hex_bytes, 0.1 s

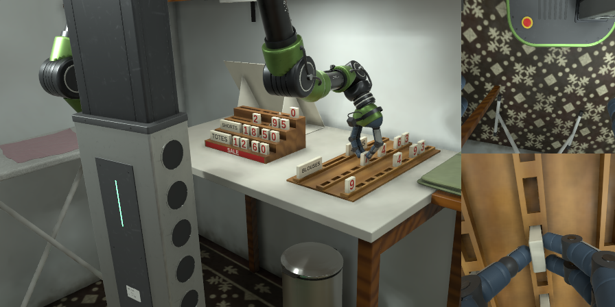R 378 486 1338, -3 100 4, -66 -5 75, 9, tips 0 -14 146, 12 12 148, -12 13 147. L -293 625 1293, 2 100 2, -67 3 -74, 126, tips 0 75 145, 12 -74 147, -12 -74 147. Base. Camera 1398, -2 33 94, 100 7 0

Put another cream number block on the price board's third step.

7F981B7887BD79181AFFF80088A7A380078F7C280078F7C3800800800800800800000800800800800800800800800800800800800
